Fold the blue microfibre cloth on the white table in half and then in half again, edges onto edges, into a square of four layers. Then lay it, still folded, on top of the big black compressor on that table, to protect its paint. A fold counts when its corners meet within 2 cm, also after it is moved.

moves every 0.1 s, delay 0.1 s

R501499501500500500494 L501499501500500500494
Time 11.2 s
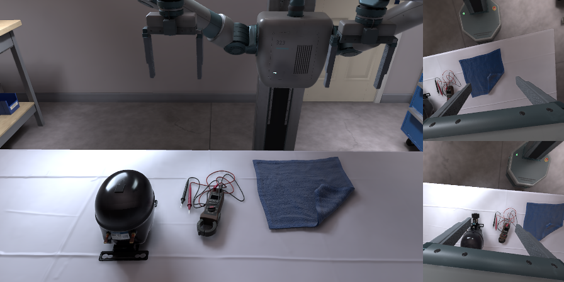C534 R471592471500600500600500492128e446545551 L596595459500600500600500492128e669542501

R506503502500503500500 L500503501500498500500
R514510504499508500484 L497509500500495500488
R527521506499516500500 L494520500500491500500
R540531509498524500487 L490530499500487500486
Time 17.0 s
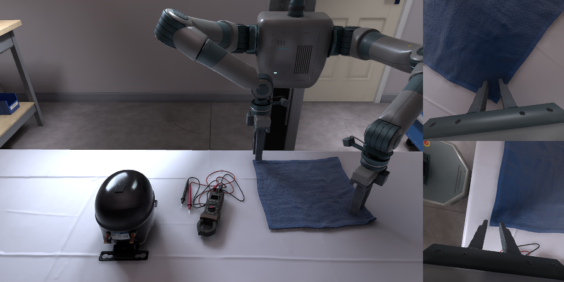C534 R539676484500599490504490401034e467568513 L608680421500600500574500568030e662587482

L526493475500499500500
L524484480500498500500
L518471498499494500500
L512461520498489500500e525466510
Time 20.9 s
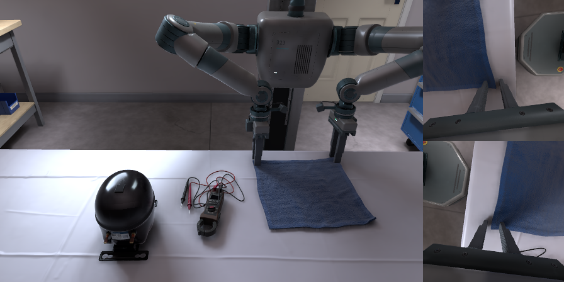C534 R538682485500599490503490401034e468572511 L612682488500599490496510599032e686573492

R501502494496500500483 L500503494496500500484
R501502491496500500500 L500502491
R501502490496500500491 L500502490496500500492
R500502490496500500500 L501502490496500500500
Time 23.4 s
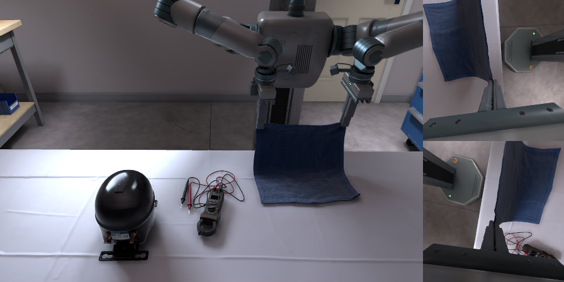C534 R539643485500600509503509400002e467554520 L612643488499599512496488599003e692555502

hold
L500497501501500500500
R500499501
hold
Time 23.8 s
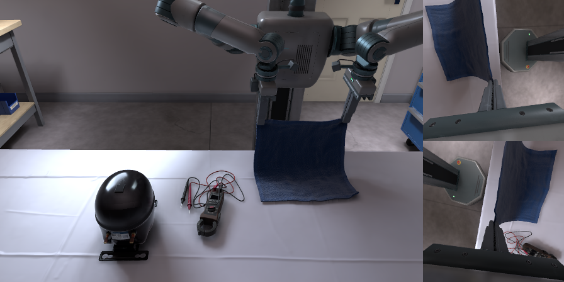C534 R539640484500599511503511401002e468553520 L612640488499599515497485599003e692555502

L500500501
hold
hold
R499500501 L500500502
hold
L500500501
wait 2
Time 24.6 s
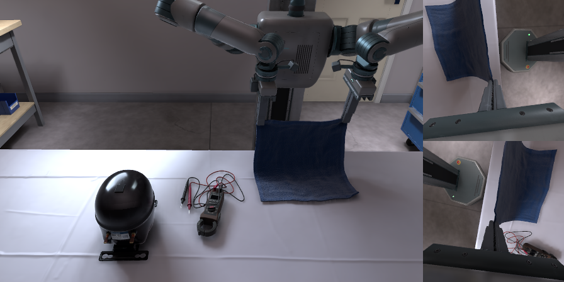C534 R538640484500599511503511401002e468553520 L612640488499599515497485599003e692555502

R500503491502500500500 L500503490502500500500
R500508479503500501500 L500507479504500500500
R500515464505500501500e521518477 L500515464507500500500e486519483
R500521454507500501500e527523471 L500522454509500500500
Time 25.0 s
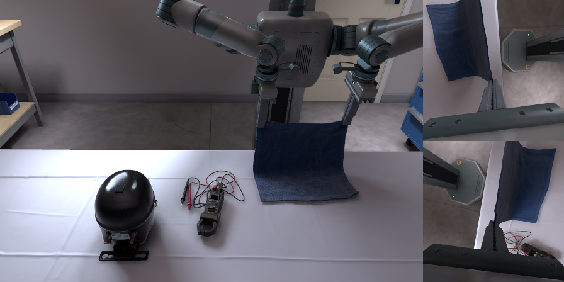C534 R538642481499599513503513401002e469554518 L612642484499599517497483598003e691556501

R500528449508500500500e531529468 L500528449509500500500
R499532449508500500500e533535466 L500532448510500500500
R499537450507500501500 L500537450510500501500
R500540452507500501500 L500541452510500501500
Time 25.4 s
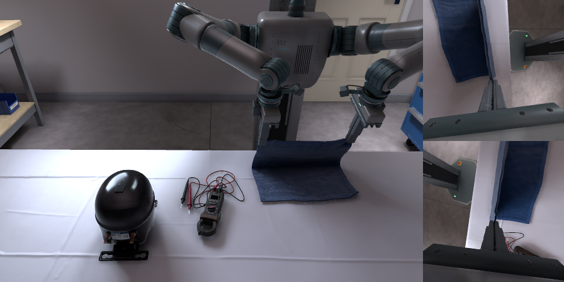C534 R538650465499598522503522403002e478562509 L612650468499596528497472596003e684565494

R500544455507500501500 L501545455510500501500
R500547458507500501500 L501547457509500500500
R500549462506500500500 L501548462508500500500
R500548467505500500500 L500548467506500500500
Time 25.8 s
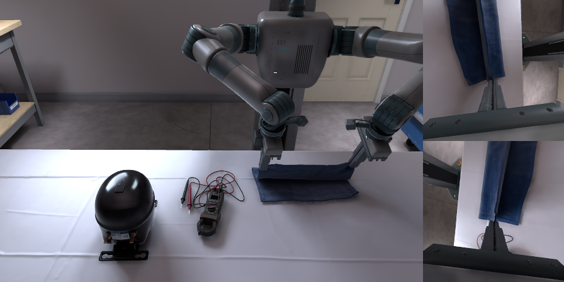C534 R538664450499595530503530405002e489576499 L612664453498592539497461592002e674579486

R500542475 L500542475504500500500
R500533483 L501533482
R500520491500499501500 L501520490501500500500
hold
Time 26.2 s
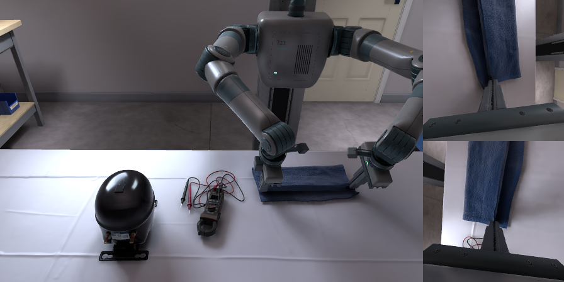C534 R538677442499594534503534406002e500590493 L612677445498590544497456590002e664592482

R500503500
L500501501
hold
hold
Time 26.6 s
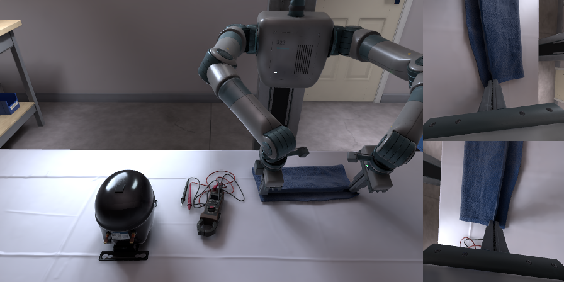C534 R538679441498594534504534406002e502592492 L612679444498590544497456590002e663594481

hold
hold
L500498502
hold
R499498502501500500500
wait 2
